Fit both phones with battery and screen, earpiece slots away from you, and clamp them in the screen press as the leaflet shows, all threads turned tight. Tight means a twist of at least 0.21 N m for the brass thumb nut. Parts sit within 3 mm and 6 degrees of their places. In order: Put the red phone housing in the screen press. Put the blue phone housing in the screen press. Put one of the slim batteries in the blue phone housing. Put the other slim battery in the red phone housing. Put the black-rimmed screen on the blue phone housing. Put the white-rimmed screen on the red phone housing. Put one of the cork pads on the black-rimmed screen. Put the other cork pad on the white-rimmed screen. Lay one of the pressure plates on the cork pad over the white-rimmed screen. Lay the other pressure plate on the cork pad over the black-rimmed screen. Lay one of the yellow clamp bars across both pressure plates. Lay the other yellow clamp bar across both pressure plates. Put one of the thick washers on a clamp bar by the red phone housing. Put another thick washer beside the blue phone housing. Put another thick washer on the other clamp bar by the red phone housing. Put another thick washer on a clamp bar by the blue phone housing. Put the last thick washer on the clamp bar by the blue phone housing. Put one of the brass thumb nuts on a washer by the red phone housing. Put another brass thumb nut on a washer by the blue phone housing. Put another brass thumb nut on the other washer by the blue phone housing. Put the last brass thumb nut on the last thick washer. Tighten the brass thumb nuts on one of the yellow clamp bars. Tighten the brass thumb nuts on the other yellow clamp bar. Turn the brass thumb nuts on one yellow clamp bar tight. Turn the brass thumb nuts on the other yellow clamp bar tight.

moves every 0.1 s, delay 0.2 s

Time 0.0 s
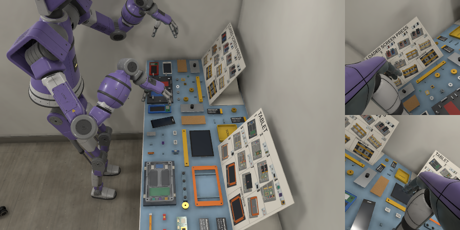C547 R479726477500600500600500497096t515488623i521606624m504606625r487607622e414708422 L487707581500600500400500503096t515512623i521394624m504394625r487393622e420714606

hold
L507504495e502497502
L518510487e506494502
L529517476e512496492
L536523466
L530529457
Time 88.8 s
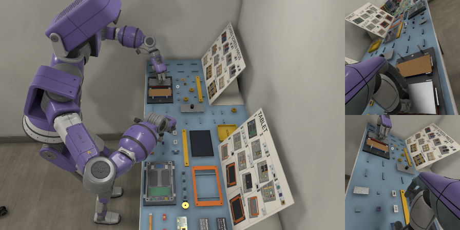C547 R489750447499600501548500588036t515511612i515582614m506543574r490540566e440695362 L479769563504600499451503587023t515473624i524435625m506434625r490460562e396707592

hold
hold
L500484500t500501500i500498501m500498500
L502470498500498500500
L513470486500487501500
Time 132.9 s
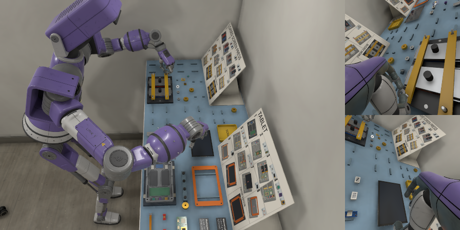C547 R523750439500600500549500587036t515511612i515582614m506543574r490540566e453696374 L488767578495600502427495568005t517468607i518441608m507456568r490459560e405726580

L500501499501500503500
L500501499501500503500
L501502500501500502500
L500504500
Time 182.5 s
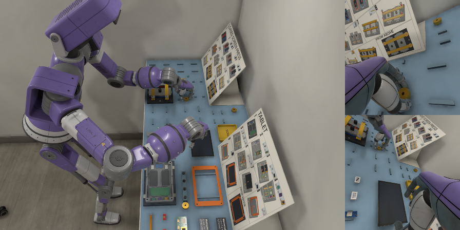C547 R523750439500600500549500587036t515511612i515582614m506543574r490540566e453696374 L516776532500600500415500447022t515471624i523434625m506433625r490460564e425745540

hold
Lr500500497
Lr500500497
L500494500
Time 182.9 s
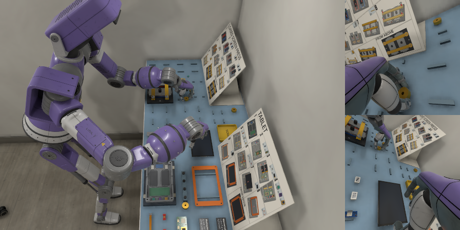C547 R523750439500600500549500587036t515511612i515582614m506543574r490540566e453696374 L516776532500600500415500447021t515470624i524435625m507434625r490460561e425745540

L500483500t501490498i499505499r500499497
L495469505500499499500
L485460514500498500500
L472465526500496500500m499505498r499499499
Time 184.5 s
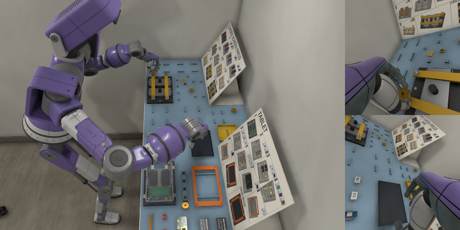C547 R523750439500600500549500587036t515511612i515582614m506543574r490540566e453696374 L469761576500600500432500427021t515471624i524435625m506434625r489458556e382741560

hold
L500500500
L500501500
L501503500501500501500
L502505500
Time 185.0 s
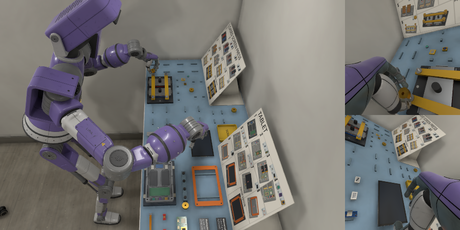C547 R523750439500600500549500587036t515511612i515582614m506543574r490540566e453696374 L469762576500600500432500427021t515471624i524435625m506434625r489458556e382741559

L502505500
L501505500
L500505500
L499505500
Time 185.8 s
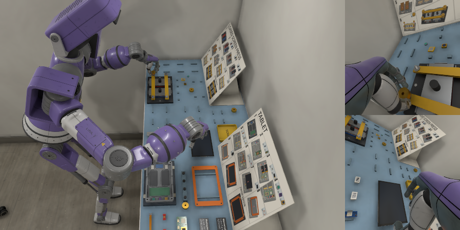C547 R523750439500600500549500587036t515511612i515582614m506543574r490540566e453696374 L469766577499600501432500427021t515471624i524435625m506434625r489458556e381742558

hold
Rt501498503i500503504m500500504
Rt502491508i502511509m499505522
Rt502484511i504518510m499527543
Rt498481507i506517506m500552544
Rt499486502i506508502m501555526
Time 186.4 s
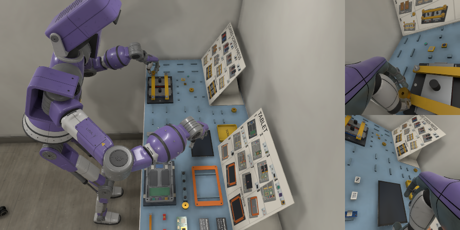C547 R523750439500600500549500587047t516506618i516591621m505545589r490540566e453696374 L469766577499600501432500427021t515471624i524435625m506434625r489458556e381742558

Rt500494500i504503500m501533506
Rt500497500i503502500m501516500
hold
hold
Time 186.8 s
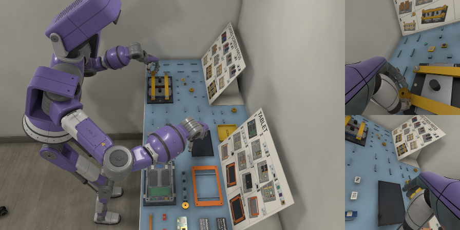C547 R523750439500600500549500587096t516489623i523604625m506601625r490540566e453696374 L469766577499600501432500427021t515471624i524435625m506434625r489458556e381742558

Re498510502
Re496521505
Re495527508
Re495526510
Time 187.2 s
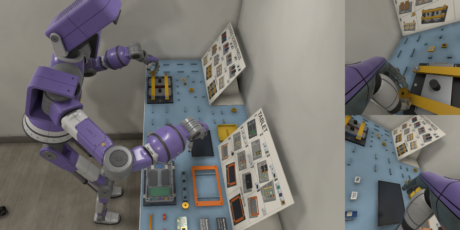C547 R523750439500600500549500587096t515488623i524606624m506606626r490540566e453700375 L469766577499600501432500427021t515471624i524435625m506434625r489458556e381742558

R500500501e495526513
Re496526515
Re496526517
R500500500e496526519
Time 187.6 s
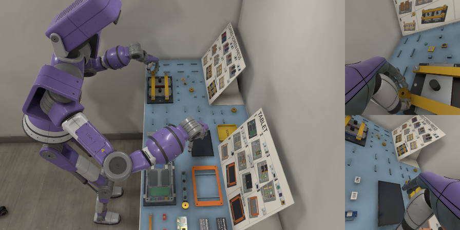C547 R523750439500600500549500587096t515488623i524606624m506606626r490540566e451711380 L469766577500600501432500427021t515471624i524435625m506434625r489458556e381742558

Re497525521
Re497524524
Re498522526
Re499516523
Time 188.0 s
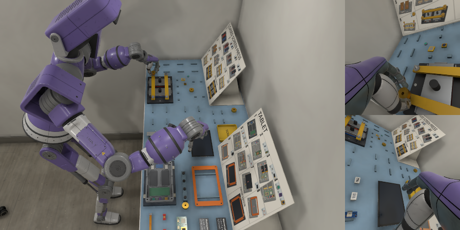C547 R523750439500600500549500587096t515488623i524606624m506606626r490540566e449721388 L469766577499600501432500427021t515471624i524435625m506434625r489458556e381742558

hold
hold
hold
R500500497500501500500i500497501 Lt500490497i499505499m501505498r500499500
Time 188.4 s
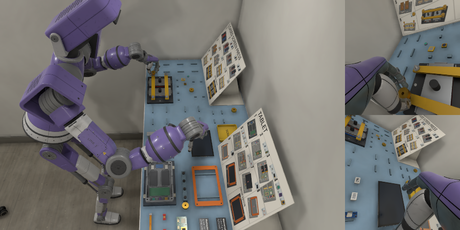C547 R523750439500600500549500587096t515488623i524606624m506606626r490540566e448726394 L469766577499600501432500427021t515471624i524435625m506434625r489458556e381742558

R498504484500506500500t500505501i500492501m500494500 Lt500495499i499502499m500503499
R494509467500512500500t500511502i500487501m500489500 Lt500501500i500499500m499500500r500501500
R490513449500519500500t500512501i500488500m500489500 Lm499499500r500501500
R488516437500524500500t500512500i500490500m500489500 L500498500t500501500i500498500m500498500
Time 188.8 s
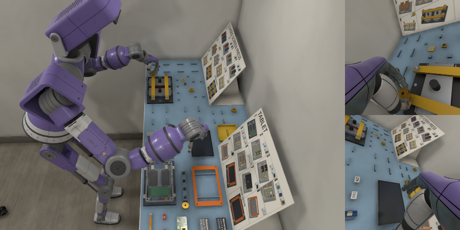C547 R522751435500600500554500584095t515491624i524599626m506602626r490540566e445727390 L469766577499600501432500427022t515471624i524435625m506434625r489457556e381742558

R488517432500526500500t500510500i500489500m500489500e460509472 L500485500t500502500i500498500m500498500
R488518431500527500500t500511500i500489500m500488500e461507477 L500470500499500500500t500503500i500497500m500497500
R488518431500527500500t500512500i500489500m500488500 L500466500t500505500i500497500m500497500r500500501
R488517434499525500500t500510500i500495500m500488500 L500473501i500497500r500501505
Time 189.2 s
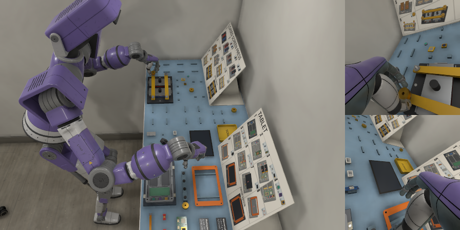C547 R517757410500600500578500562065t515506625i524584626m506587626r490540566e429730379 L469762576500600501432500427026t515473624i524432625m505431625r489458556e383742560

R488517439499523500500t500508500i500495500m500495500 L500485500m501499500
R491515448499520500500t500502500m500496500 Lr500501506
R494514463500514500500t500503500 L500499500r501501505
R496513477500509500500t500503499i499497499m500496499 Lr501501504
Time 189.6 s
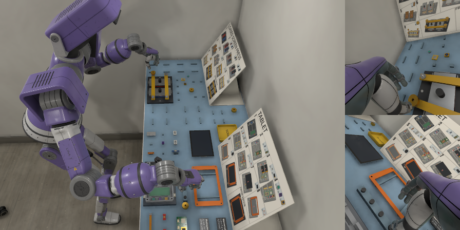C547 R512764384500600500595500532043t515518625i524576626m506576626r490540566e417730373 L469752576500600500432499427033t515477624i524429625m506429625r489459560e387740563

R498509489t500502500i500499500m500499500 Lr500500503
hold
R500501500499500500500i500501500m500501500
hold
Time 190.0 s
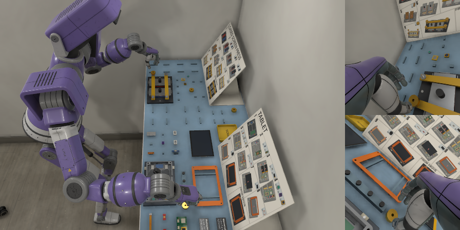C547 R511768375500600500598500521038t515520624i524573625m506573625r490540566e415731373 L469752576499600500432499427033t515477624i524429625m506429625r490460566e387740563

hold
R498509501
R496517501
R496520501501501500500
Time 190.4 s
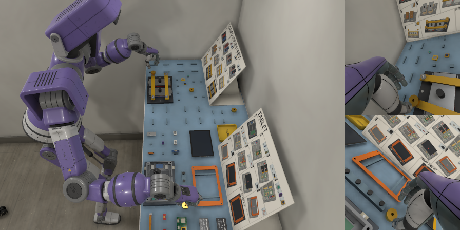C547 R511768375500600500598500521039t515520625i524574625m506574625r490540566e415731373 L469752576499600500432499427033t515477624i524429625m506429625r490460566e387740563

R498516500
R500509500500500500500
R500504500t500504500i500498500m500497500
Rt500509500i500492500m500492500
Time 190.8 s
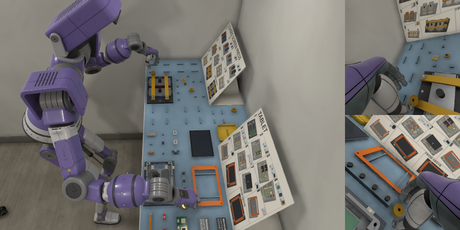C547 R510776375500600500598500520039t515520625i524574625m506574625r490540566e413733375 L469752576499600500432499427033t515477624i524429625m506429625r490460566e387740563

R500501500t500512500i500489500m500488500
Rt500506500i500490500m500495500
Rt500500499i500498500m500495500
Rt500505498m500500499
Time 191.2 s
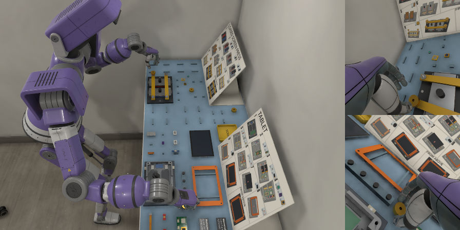C547 R510776375500600500598500521022t515528625i524566626m506565625r490540566e414733375 L469752576499600500432499427033t515477624i524429625m506429625r490460566e387740563

Rt501510497i499498498m500498498r500501498
Rt501514497i499495498m500497498r500500497
Rt501511497
Rm500495499r500500497
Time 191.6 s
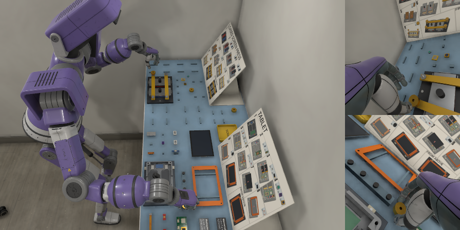C547 R510776375500600500598500521021t515529624i524566625m506565625r490541565e414733375 L469752576499600500432499427033t515477624i524429625m506429625r490460566e387740563

Rr500500497
R500498500
R500489500r500501497
R500477501t501506499i499496499m500497499
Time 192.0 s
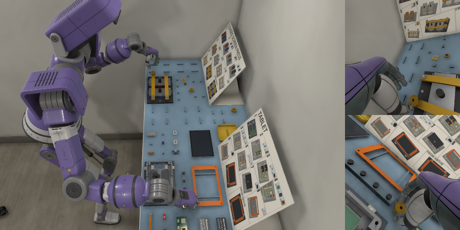C547 R510776375500600500598500521021t515530624i524566625m506565625r490540561e414733375 L469752576499600500432499427033t515477624i524429625m506429625r490460566e387740563

R497465510500499500500r500501497
R494460523500497500500r500501498e501496496
R489471542500494500500r500501498e499503503
R486486557500491501500t501508498i500495499r500501499
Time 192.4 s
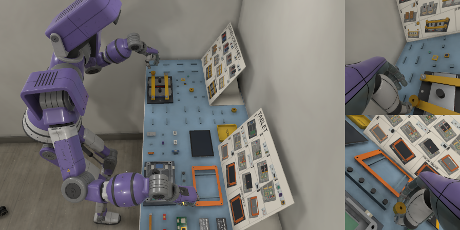C547 R509766378500600500598500521021t515529624i523566625m506565625r490541558e413731372 L469752576499600500432499427033t515477624i524429625m506429625r490460566e387740563

R483498565501490501500t501509498m500496498r500501499
R483500566501490500500t501511497i499494499
R482500567501490500500
R483499566500490500500m499495498
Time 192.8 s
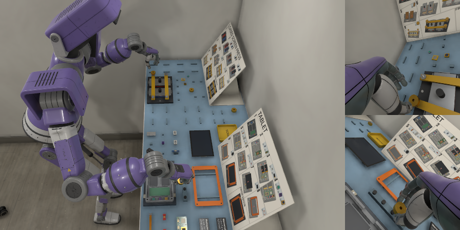C547 R503760401500600500594500533021t515529624i524566625m507564625r490543556e413735377 L469752576499600500432499427033t515477624i524429625m506429625r490460566e387740563

R483500567500490501500
R483500566500490501500e509515527
R483500567501490500500e510515531
R483499565501490500500e511514532
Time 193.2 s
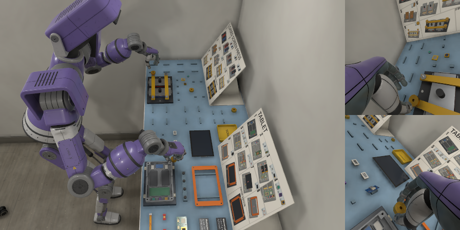C547 R496760428500600500589501546021t515530624i523566625m506564625r490543556e416740386 L469752576499600500432499427033t515477624i524429625m506429625r490460566e387740563

R483500566501490500500
R483500566500490500500
R483500565500490500500
R482500566500490500500
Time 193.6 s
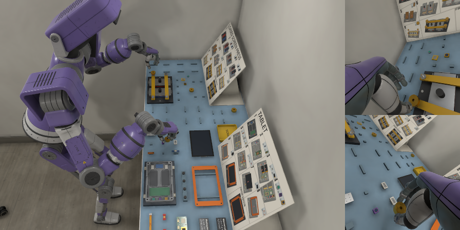C547 R490760455500600500582500558021t515530624i523566625m506564625r490543556e421745400 L469752576499600500432499427033t515477624i524429625m506429625r490460566e387740563

R483499566501490500500e515503538
R483499566501490500500e525494527
R483499565501490500500e536486519
R483500565500490500500e533486526
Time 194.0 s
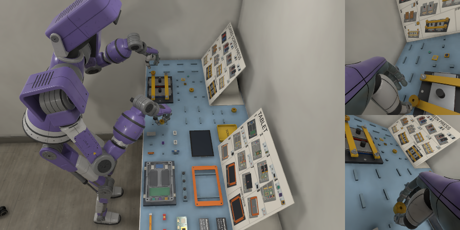C547 R483760482500600500573500568021t515530624i523566625m506564625r490543556e428746414 L469752576499600500432499427033t515477624i524429625m506429625r490460566e387740563

R483501565500490500500e521492539
R483500563501491500500e510494546
R485500557501492501500e512491539
R488500548501493500500e520484527
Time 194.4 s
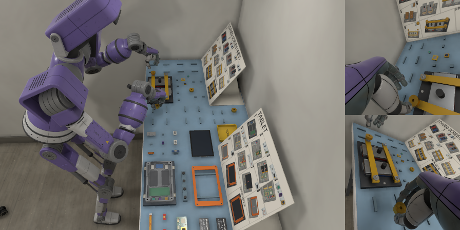C547 R476760509500600499563501578021t515530624i523566625m506564625r490543556e438742428 L469753576499600500432499427033t515477624i524429625m506429625r490460566e387740563

R491503534501495500500e521483515
R494503522501497500500t500510498i499493498m501496499e516487508
R497503511e509492504 L500500500
hold
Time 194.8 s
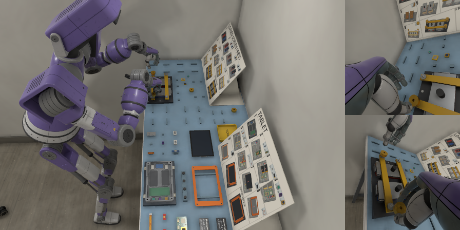C547 R471761527500600500556500583021t515530624i523566625m506564625r490543556e445736437 L469752576499600500432499427033t515477624i524429625m506429625r490460566e387740563

R501500500
hold
hold
R501501500
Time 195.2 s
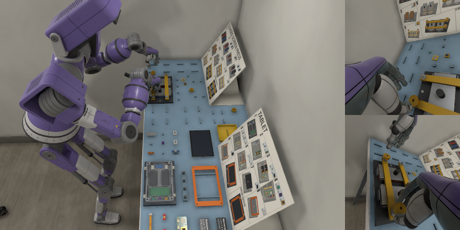C547 R471761528500600500555500583021t515529624i523565625m507564625r490543556e446735437 L469752576499600500432499427033t515477624i524429625m506429625r490460566e387740563

R501503501e505497497
R501505500e508495496
R501505500e507495495
R500505500e506496496
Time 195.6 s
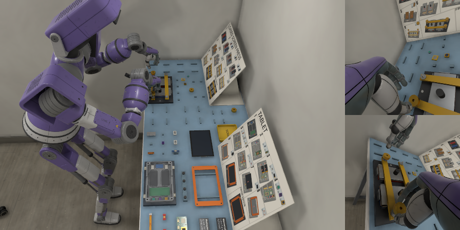C547 R471762529500600500555500583021t514529624i523565625m507564625r490543556e447734436 L469752576499600500432499427033t515477624i524429625m506429625r490460566e387740563

R500505500e505496496
R500506500e505496496
R501504500e505496496
R500503500e504497497
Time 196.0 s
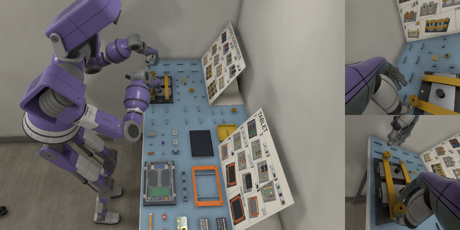C547 R471764529500600500555500583021t514529625i523565625m507564625r490543556e450732435 L469752576499600500432499427033t515477624i524429625m506429625r490460566e387740563

hold
Rt502511497m499496499
hold
Rt501509498i500496499m500497499 L501500498500501500500
Rt500503500i500499500m500499500 L507498485500508500500
Rt500499500i500501500m501501500 L514496471500515500500
